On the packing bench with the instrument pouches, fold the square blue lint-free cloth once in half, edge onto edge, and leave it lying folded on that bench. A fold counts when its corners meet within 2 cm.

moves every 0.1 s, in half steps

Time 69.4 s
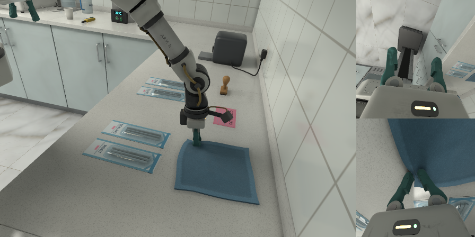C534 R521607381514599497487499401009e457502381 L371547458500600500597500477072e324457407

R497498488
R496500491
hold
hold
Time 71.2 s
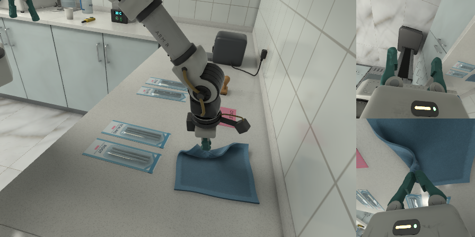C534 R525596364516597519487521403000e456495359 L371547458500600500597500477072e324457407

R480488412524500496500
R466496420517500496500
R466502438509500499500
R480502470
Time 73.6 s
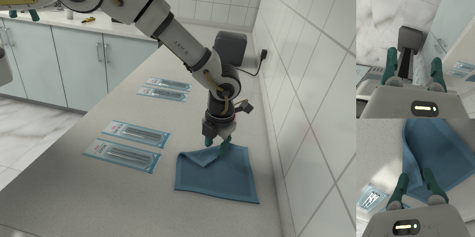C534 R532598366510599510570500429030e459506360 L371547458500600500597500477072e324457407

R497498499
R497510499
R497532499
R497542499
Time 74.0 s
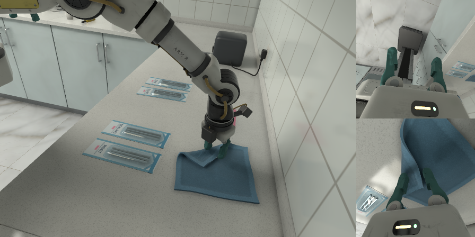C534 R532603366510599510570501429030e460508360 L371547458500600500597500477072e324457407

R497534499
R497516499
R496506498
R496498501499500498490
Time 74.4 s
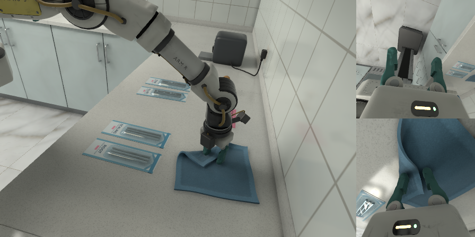C534 R532606366510599510570501429030e460512360 L371547458500600500597500477072e324457407

R494498502500500500490
R492500506500500500490
R490500507
R487498509
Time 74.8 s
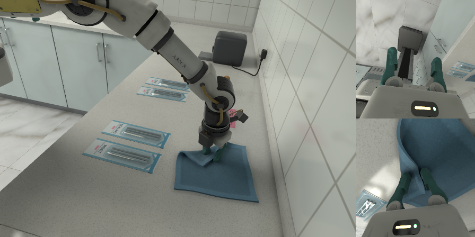C534 R531606367510599510570500429020e460511361 L371547458500600500597500477072e324457407

R487498509500500500490
R490498507500500500490
R493498504500500500496
R496498501
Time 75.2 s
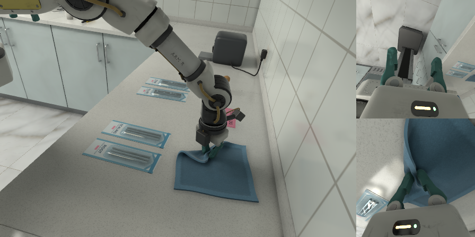C534 R529606369510599510570500429006e460509361 L371547458500600500597500477072e324457407

hold
R498498497500500500495
hold
hold
R497498499
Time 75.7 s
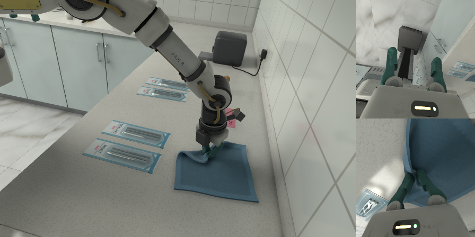C534 R529606369510599510570500429004e460509361 L371547458500600500597500477072e324457407

R496486498
R496466493
R497462492
R497476495
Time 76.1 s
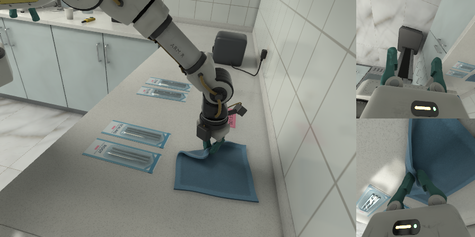C534 R529602368510599510570500429004e459505361 L371547458500600500597500477072e324457407

hold
hold
hold
hold
hold
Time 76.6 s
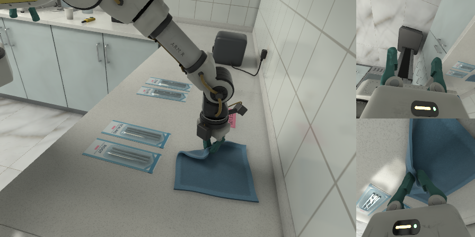C534 R529601368509599510570501429004e459505361 L371547458500600500597500477072e324457407

R497484485500516500500
R497474471503530501500
R492472460504540502500
R488478457505540504500
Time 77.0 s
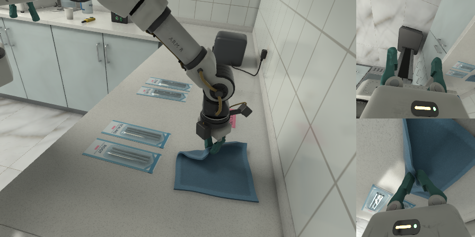C534 R529597363511599510557502418003e458501359 L371547458500600500597500477072e324457407

R486482454505542504500
R483488453504542502500
R480494456504542502500
R477498455506540501500
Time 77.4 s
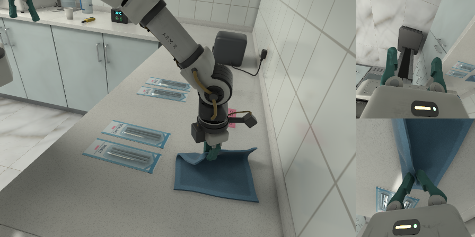C534 R526595354512599509531505405003e457497357 L371547458500600500597500477072e324457407

R475502454508540502500
R474508457508538502500
R473514460510538501500
R476520463510536501500
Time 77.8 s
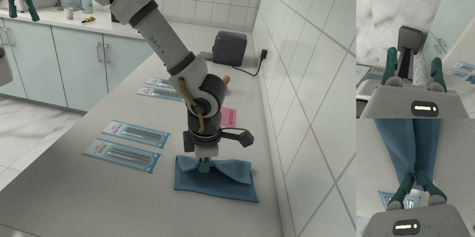C534 R521597346514598512504511401003e455495352 L371547458500600500597500477072e324457407

R478528467510530501500
R482532473509522499500
R487524484506512498500
hold
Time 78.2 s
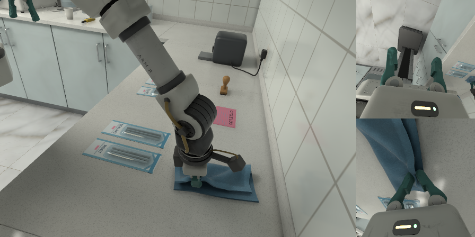C534 R518603340516598515488517402003e455498347 L371547458500600500597500477072e324457407

hold
hold
hold
hold
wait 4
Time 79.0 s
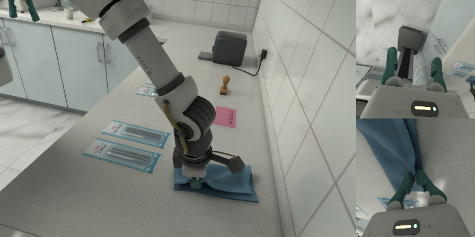C534 R518603340516598515488517402003e455498347 L371547458500600500597500477072e324457407

R496498493504510499500
R496500486509518499500
R496502483511520498500
R498504487509518496500
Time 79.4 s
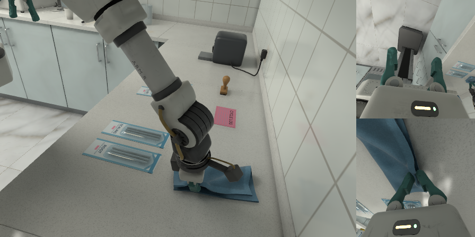C534 R518604338518597518479522405003e454498344 L371547458500600500597500477072e324457407

R499502491506512498500
hold
R497498499500502500500
hold
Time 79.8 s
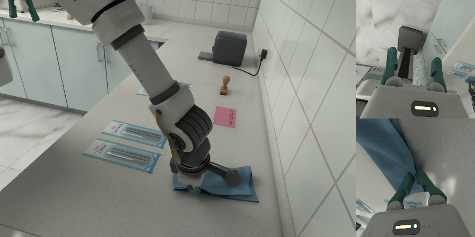C534 R518604337520596519473524407003e454499343 L371547458500600500597500477072e324457407

hold
hold
R499498498500500500515
R498496497500500500529
R497492492
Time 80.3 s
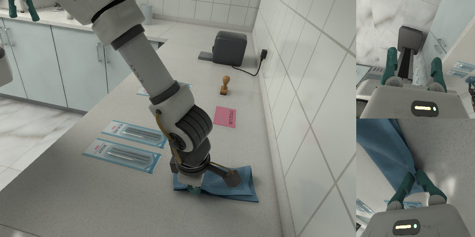C534 R518604337520596519473524407003e454499343 L371547458500600500597500477072e324457407

R495486489500500500540
R491466487500498500500
R486446486497496499540
R477426487494490502529
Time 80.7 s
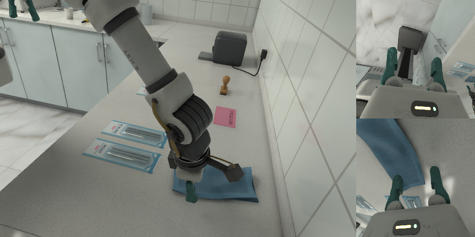C534 R516597334520596518475523406069e452494342 L371547458500600500597500477072e324457407

R466416489492486503500
R455414494489484502500
R451422499489486502500
R465450502
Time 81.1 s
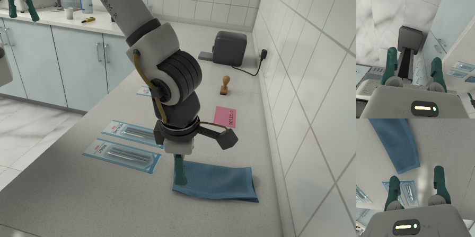C534 R508581333517598513484516403072e444479346 L371547458500600500597500477072e324457407

R484478501
R497496499501498502500
hold
hold
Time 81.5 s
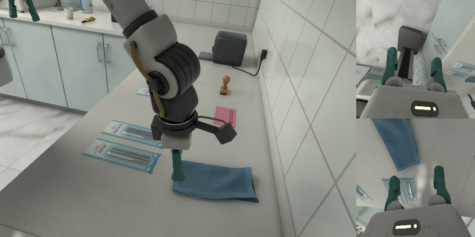C534 R507580333516598514485516402072e443477346 L371547458500600500597500477072e324457407

hold
hold
hold
hold
hold
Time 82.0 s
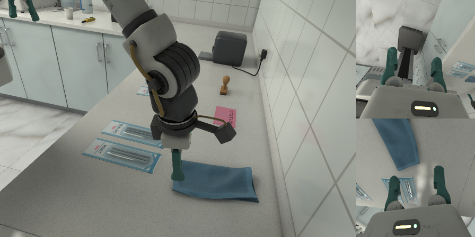C534 R507580333516598514485516402072e443477346 L371547458500600500597500477072e324457407

hold
hold
hold
hold
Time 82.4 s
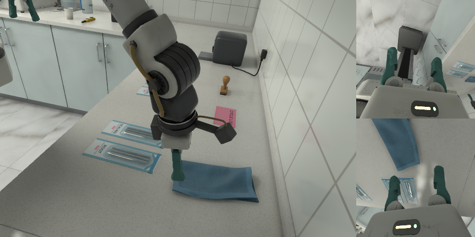C534 R507580333516598514485516402072e443477346 L371547458500600500597500477072e324457407

hold
hold
hold
hold
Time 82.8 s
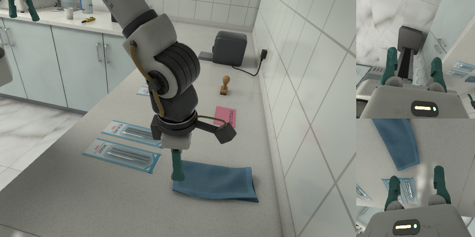C534 R507580333516598514485516402072e443477346 L371547458500600500597500477072e324457407

done
